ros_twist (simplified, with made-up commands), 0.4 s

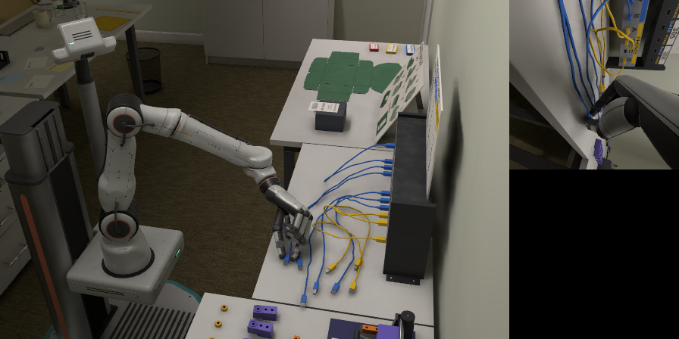R 596 -29 18, -1 -77 -64, 100 -3 1, 0, tips 21 53 176, 22 82 179, 9 63 96, -14 57 86, -30 57 77. Base. Camera 846 -1270 1144, -22 81 -55, 97 24 -3

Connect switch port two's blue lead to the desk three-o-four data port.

twist: {linear: {x: -0.001, y: 0.009, z: 0.052}, angular: {x: 0.02, y: 0.01, z: 0.08}}
gripper: {position: 0.000}
thumb: {thumb_x: -0.001, thumb_y: -0.012, thumb_z: 0.005}
index: {index_x: -0.001, index_y: 0.012, index_z: 0.005}
middle: {middle_x: 0.000, middle_y: 0.002, middle_z: -0.012}
ring: {ring_x: -0.002, ring_y: 0.002, ring_z: -0.010}
little: {little_x: -0.001, little_y: 0.003, little_z: -0.007}
cmd_vel: {linear: {x: 0.000, y: 0.000}, angular: {z: 0.000}}
